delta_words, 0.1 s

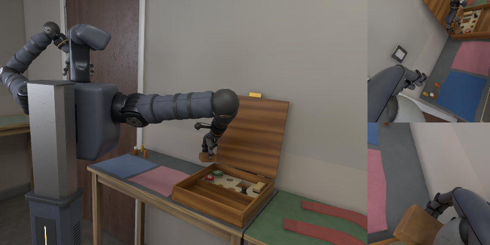R 144 434 1250, 4 100 1, -25 0 97, 47, tips 16 15 124, 23 77 125, 7 77 126, -10 43 56, -22 42 51. L -502 81 1306, 4 100 -2, -97 3 -26, 96, tips 15 12 123, 21 -106 124, 4 -106 125, -13 -107 122, -28 -104 102. Base. Camera 564, 1 22 98, 100 -6 0

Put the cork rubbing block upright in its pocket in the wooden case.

R right 25 up 1 near 16 ccw 7 close 15t500513498i500494499m499494499r500500500l501499501 L right 0
